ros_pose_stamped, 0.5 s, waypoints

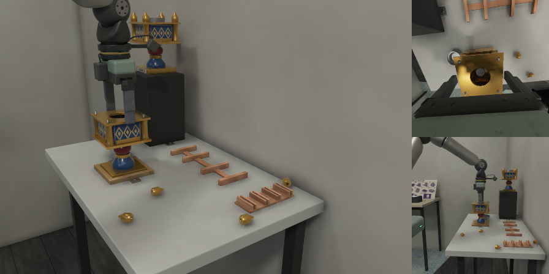R 522 172 148, 1 0 -100, -3 -100 0, 110. Base. Camera 230 -583 357, 55 77 -32, 82 -57 1
pose: {position: {x: 0.5224, y: 0.1724, z: 0.1476}, orientation: {x: 1.000, y: -0.014, z: 0.003, w: 0.000}}
gripper: {position: 0.1100}
base: {forward: 0.0000, left: 0.0000, turn_left: 0.000}

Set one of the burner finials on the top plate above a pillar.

pose: {position: {x: 0.5223, y: 0.1724, z: 0.1638}, orientation: {x: 1.000, y: -0.014, z: 0.004, w: 0.000}}
base: {forward: -0.0002, left: 0.0000, turn_left: 0.000}
